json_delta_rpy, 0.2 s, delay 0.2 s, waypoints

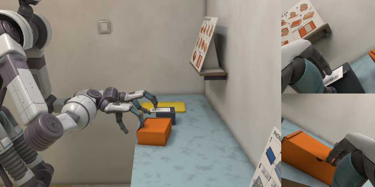R 607 -85 822, 44 -12 -89, 85 -26 46, 74, tips 21 11 153, 30 105 155, 6 106 154. L 717 158 844, 71 -6 -70, -70 6 -71, 31, tips 21 -32 153, 29 -83 155, 6 -84 155. Base. Camera 604 -1655 1388, 3 97 -24, 100 -4 -3

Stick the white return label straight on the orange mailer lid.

{"right": {"position": {"x": -0.2, "y": 0.0, "z": -1.6}, "rotation": {"roll": 0.2, "pitch": 0.5, "yaw": 0.0}, "grip": 0.62, "thumb": {"thumb_x": 0.5, "thumb_y": 0.2, "thumb_z": 0.0}, "middle": {"middle_x": 0.5, "middle_y": -4.3, "middle_z": 0.0}}, "left": {"position": {"x": -0.7, "y": 0.1, "z": 1.8}, "rotation": {"roll": 0.0, "pitch": 0.0, "yaw": -0.5}, "grip": 0.17, "thumb": {"thumb_x": 0.0, "thumb_y": -6.3, "thumb_z": 0.0}, "index": {"index_x": 0.0, "index_y": 5.0, "index_z": 0.0}, "middle": {"middle_x": 0.0, "middle_y": 6.0, "middle_z": 0.0}}, "base": {"forward": 0.0, "left": -0.1, "turn_left": 0.0}}
